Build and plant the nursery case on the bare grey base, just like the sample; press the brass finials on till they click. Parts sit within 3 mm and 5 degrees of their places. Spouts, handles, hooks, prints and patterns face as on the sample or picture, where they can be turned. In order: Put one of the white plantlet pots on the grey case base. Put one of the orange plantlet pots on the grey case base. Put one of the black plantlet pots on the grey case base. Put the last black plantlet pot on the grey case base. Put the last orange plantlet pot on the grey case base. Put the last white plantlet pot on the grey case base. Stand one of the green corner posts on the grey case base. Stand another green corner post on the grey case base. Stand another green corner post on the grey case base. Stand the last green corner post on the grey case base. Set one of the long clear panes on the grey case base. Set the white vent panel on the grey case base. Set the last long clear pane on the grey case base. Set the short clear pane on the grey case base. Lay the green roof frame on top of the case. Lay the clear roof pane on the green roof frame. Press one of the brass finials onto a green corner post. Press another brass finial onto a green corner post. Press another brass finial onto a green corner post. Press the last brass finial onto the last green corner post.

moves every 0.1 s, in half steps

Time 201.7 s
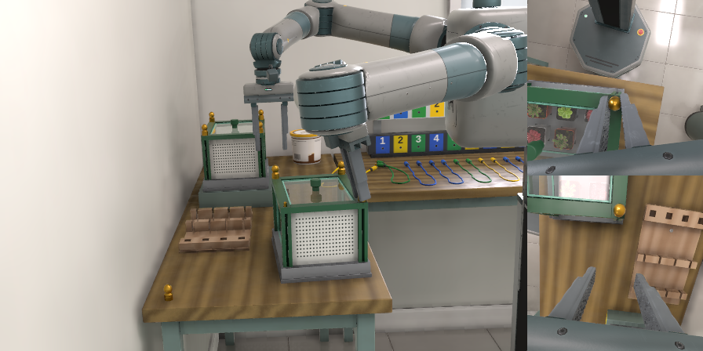C515 R501589670500600500400500501060e543506742 L549601588524597508530500405017e526533498

L506546501
L506548499
L506544499
L503530497
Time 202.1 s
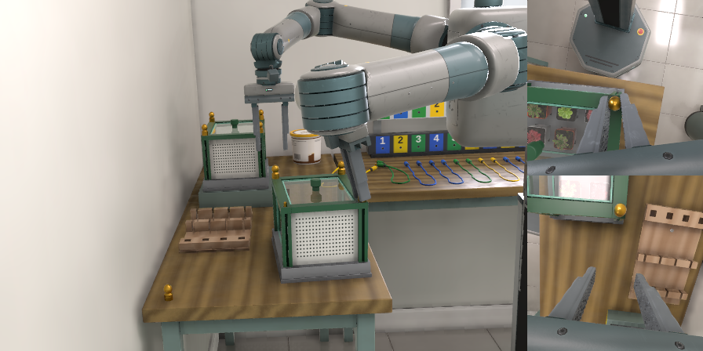C515 R501590670500600500400500501060e543506742 L549601588524597507530500405017e526534498

R498500499 L498500499
hold
hold
hold
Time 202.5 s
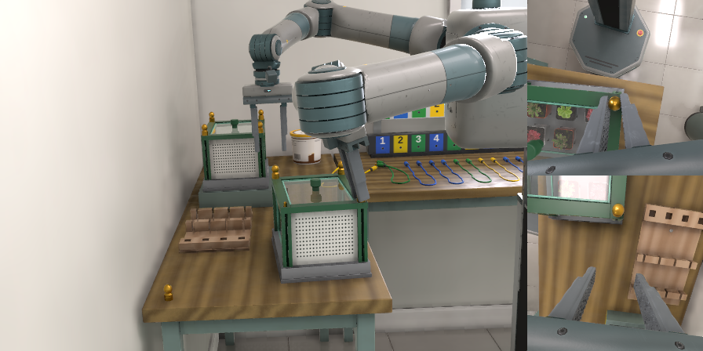C515 R500590670500600500400500501060e543506742 L548601588525597507530500405017e526534498

hold
L504498501500500500500
hold
hold
